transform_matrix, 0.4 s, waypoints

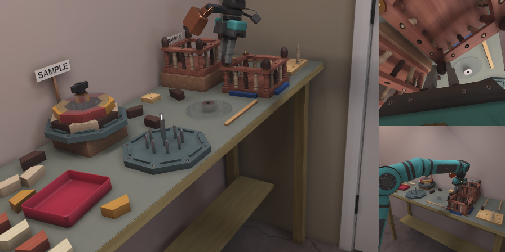R 823 72 972, 4 24 -97, -99 14 -1, 22. Camera -127 950 1324, 73 -55 -41, -63 -77 -9
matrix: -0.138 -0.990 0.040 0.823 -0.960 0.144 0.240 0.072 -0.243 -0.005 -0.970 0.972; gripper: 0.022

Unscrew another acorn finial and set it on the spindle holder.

matrix: 0.745 -0.642 -0.181 0.825 -0.622 -0.766 0.160 0.073 -0.242 -0.006 -0.970 0.973; gripper: 0.000
